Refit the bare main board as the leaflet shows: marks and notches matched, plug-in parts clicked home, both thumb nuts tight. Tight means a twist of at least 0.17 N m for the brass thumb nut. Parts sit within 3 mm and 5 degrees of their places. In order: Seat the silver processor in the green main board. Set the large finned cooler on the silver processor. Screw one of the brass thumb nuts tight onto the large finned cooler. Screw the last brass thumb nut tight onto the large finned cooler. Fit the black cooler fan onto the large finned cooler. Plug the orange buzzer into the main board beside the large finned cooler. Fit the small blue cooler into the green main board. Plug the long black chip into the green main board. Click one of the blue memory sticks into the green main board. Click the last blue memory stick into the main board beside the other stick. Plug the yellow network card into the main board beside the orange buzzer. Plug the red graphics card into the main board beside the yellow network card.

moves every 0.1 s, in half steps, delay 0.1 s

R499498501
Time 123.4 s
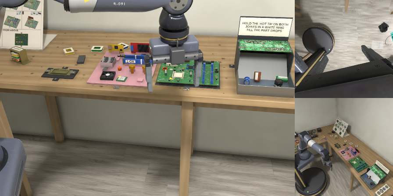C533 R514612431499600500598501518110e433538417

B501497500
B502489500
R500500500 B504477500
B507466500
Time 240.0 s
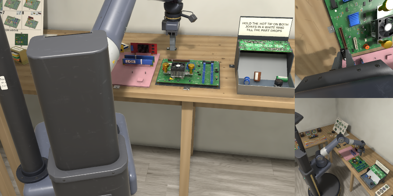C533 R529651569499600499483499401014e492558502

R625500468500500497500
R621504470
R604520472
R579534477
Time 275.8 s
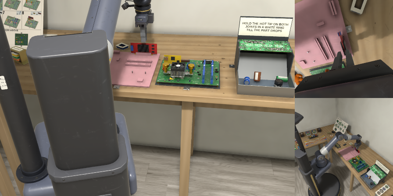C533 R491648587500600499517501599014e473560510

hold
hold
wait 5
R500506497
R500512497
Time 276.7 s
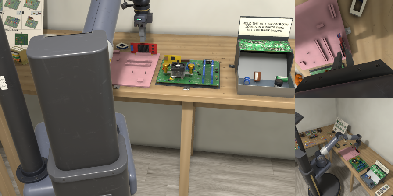C533 R490648588500600500517500599014e473560511

R501516499
R501516499
R500512497
R500506497
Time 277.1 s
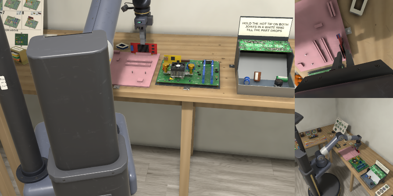C533 R491652588500600499517501599014e473561511

hold
hold
R499498499500500500486
hold
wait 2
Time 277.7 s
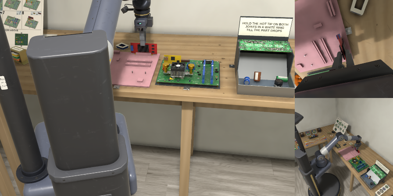C533 R490653588500600499517501599014e473562512

hold
hold
hold
hold
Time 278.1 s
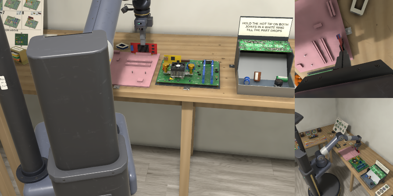C533 R490652588500600499517501599001e473562512

hold
hold
R500488497
R503476497
R510464493
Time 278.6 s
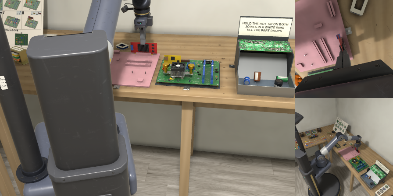C533 R491650588500600499517501599000e473561511

R522462486
R553472469
R585488454
R602496443
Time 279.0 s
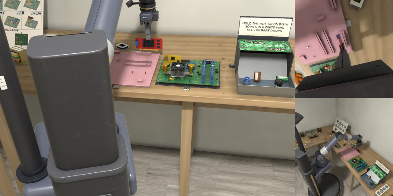C533 R502645582500600499517501599000e478557506

R608498441
R605498441
R595500447
R566502462
